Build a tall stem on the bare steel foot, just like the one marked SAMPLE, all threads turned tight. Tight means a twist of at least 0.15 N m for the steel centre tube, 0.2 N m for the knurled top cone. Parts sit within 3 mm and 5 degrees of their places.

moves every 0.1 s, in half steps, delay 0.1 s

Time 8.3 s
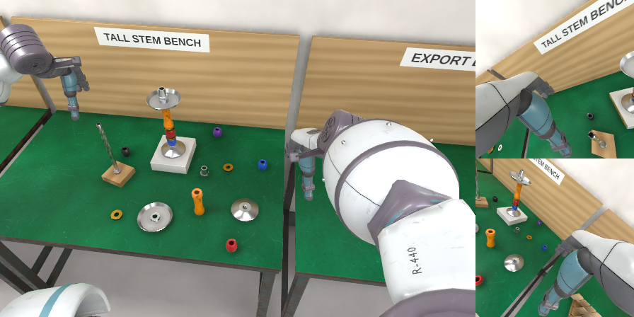C546 R541649382500600500484500599119t521486652i530630654m506630655e534554252 L381641445500600499516499401119t522514652i530370654m506370654e292625364

hold
R500496500e495490503 L500496500
R500488500e485468510 L500486500e510512502
R500474500e478448513 L499474498e517516503
R500464500e477436516 L499466498e519506502
R499456498e478432513 L500454500e521494501
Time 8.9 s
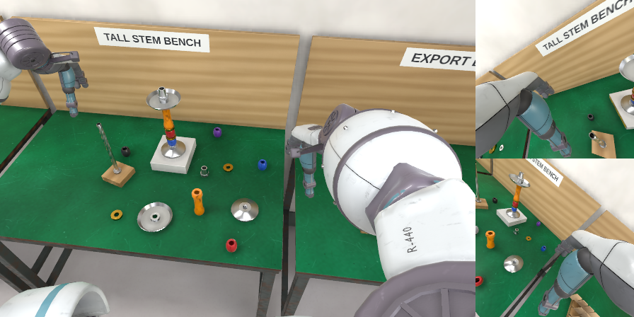C546 R541643382500600500484500599119t521486652i530630654m506630655e530544254 L381635445500600499516499401119t522514652i530370654m506370654e294627365

R501448497e477430511 L502446499e522486500
R502452499e480436510 L502450499501500502500e520480499
R500458500e486444509 L500456500e514478497
R498460501501500502500e490448507 L500462500e512478497
R501458502e490448507 L498458501e512474497
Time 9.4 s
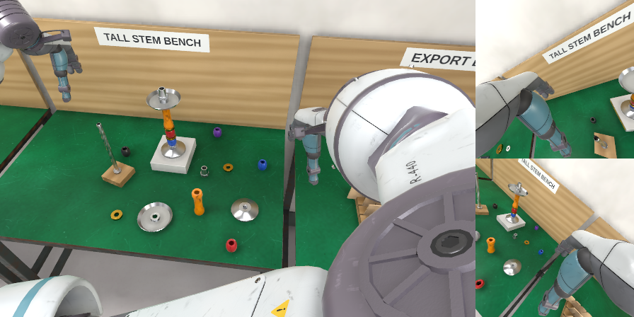C546 R541631381500600500484500599119t521486652i530630654m506630655e525528257 L381622445500600500516500401119t522514652i530370654m506370654e299621364

R500456500e489448505 L500458500e512472497
R500456500e489448505 L500454500e512472497
R500456500e489448505 L502454499e514472497
R500460500502500499500e491450504 L502460499e512472497
R500460500e491450504 L500460500e509470496
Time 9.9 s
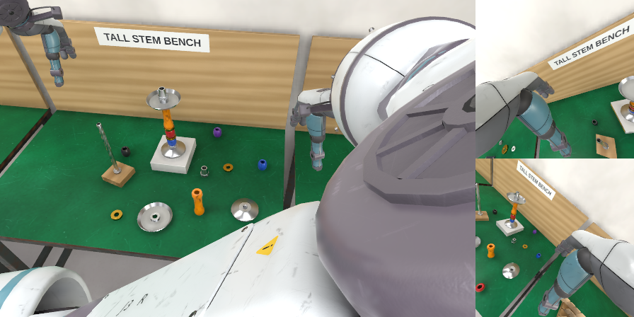C546 R541619381500600501484499599119t521486652i530630654m506630655e522514258 L382610445500600500516500401119t522514652i530370654m506370654e303614364

R500458500e494452505 L498458501e511470495
R500458500e495450507 L500458500e511470495
R500458500e493448508 L502460499e513470494
R500460500e493448508 L502458499502500499500e512470492
R500458500e492446511 L500458500e514472493
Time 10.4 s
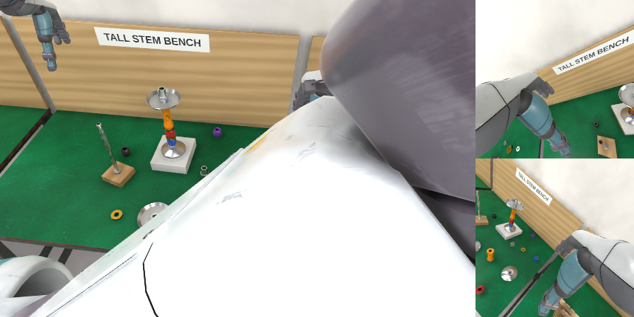C546 R541607381500600501484499599119t521486652i530630654m506630655e520500260 L382599445500600500516500401119t522514652i530370654m506370654e306605362

R500458500e490444512 L498460501e518472491
R500464500e492446515 L499468503e519476489
R500478500498500501500e498450519 L501482502498500501500e518482487
R501492502497500499500e496466520 L501496502e518500491
R502502504e493484517 L501506502e514512497
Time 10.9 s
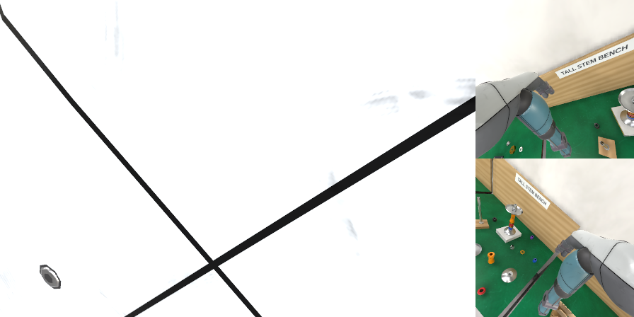C546 R541599381500600500484500599119t521486652i530630654m506630655e519487264 L382591445500600500516500401119t522514652i530370654m506370654e311600359

hold
hold
L499492498500500500500
hold
R499498498 E506501
